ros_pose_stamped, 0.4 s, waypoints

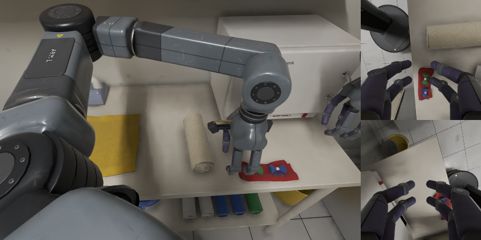R 728 -65 155, 0 0 -100, -91 -42 0, 26, tips 22 -22 176, 22 22 176, -22 23 176, -22 -23 176. L 429 121 139, 1 -1 -100, 75 67 0, 44, tips 22 32 176, 22 -32 176, -22 -31 176, -22 32 176. Head 41 47. Camera 110 53 605, 51 45 -73, 66 -75 0
right_pose: {position: {x: 0.7276, y: -0.0650, z: 0.1553}, orientation: {x: -0.844, y: 0.537, z: 0.000, w: 0.002}}
right_gripper: {position: 0.0257}
right_thumb: {thumb_x: 0.0220, thumb_y: -0.0225, thumb_z: 0.1764}
right_index: {index_x: 0.0221, index_y: 0.0224, index_z: 0.1759}
right_middle: {middle_x: -0.0221, middle_y: 0.0227, middle_z: 0.1757}
right_ring: {ring_x: -0.0221, ring_y: -0.0226, ring_z: 0.1760}
left_pose: {position: {x: 0.4288, y: 0.1211, z: 0.1391}, orientation: {x: 0.409, y: 0.913, z: -0.001, w: 0.007}}
left_gripper: {position: 0.0439}
left_thumb: {thumb_x: 0.0219, thumb_y: 0.0316, thumb_z: 0.1757}
left_index: {index_x: 0.0221, index_y: -0.0315, index_z: 0.1759}
left_middle: {middle_x: -0.0221, middle_y: -0.0315, middle_z: 0.1763}
left_ring: {ring_x: -0.0221, ring_y: 0.0317, ring_z: 0.1756}
head: {pan: 0.719, tilt: 0.821}

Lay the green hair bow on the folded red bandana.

right_pose: {position: {x: 0.7280, y: -0.0655, z: 0.1549}, orientation: {x: -0.844, y: 0.537, z: 0.000, w: 0.002}}
right_gripper: {position: 0.0260}
right_thumb: {thumb_x: 0.0220, thumb_y: -0.0227, thumb_z: 0.1756}
right_index: {index_x: 0.0221, index_y: 0.0226, index_z: 0.1759}
right_middle: {middle_x: -0.0221, middle_y: 0.0228, middle_z: 0.1757}
right_ring: {ring_x: -0.0221, ring_y: -0.0228, ring_z: 0.1755}
left_pose: {position: {x: 0.3984, y: 0.1380, z: 0.1555}, orientation: {x: 0.409, y: 0.913, z: -0.001, w: 0.001}}
left_gripper: {position: 0.0447}
left_thumb: {thumb_x: 0.0219, thumb_y: 0.0325, thumb_z: 0.1758}
left_index: {index_x: 0.0221, index_y: -0.0309, index_z: 0.1759}
left_middle: {middle_x: -0.0221, middle_y: -0.0312, middle_z: 0.1763}
left_ring: {ring_x: -0.0221, ring_y: 0.0322, ring_z: 0.1757}
head: {pan: 0.716, tilt: 0.821}
